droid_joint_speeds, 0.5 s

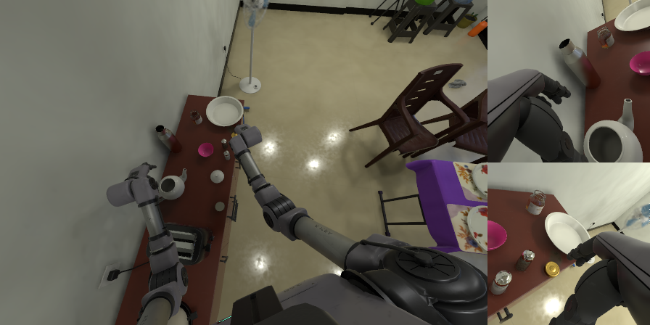R joints 24 -13 65 -16 -53 7, 623 -155 225, 0 0 -100, 100 0 0, 96, tips 15 -12 123, 26 105 124, 5 106 125, -11 40 66, -27 38 60. L joints 12 4 96 4 -70 1, 548 297 276, 0 0 -100, -100 0 0, 96, tips 15 12 123, 26 -105 124, 5 -106 125, -16 -106 122, -40 -102 103. Torso joints 766. Base. Camera 212 -20 1003, 34 -13 -93, -35 -94 0

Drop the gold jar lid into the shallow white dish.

[0.00, 0.00, 0.00, 0.00, 0.00, 0.00, 0.00, 0.000, 0.000, 0.000, 0.000, 0.000, 0.000, 0.000, 0.000, 0.000, 0.000, 0.000, 0.000, 0.000, 0.000, 0.000, 0.00, 0.00, 0.00, 0.00, 0.00, 0.00, 0.00, 0.000, 0.000, 0.000, 0.000, 0.000, 0.000, 0.000, 0.000, 0.000, 0.000, 0.000, 0.000, 0.000, 0.000, 0.000, 0.000, 0.122, -0.280, 0.632]
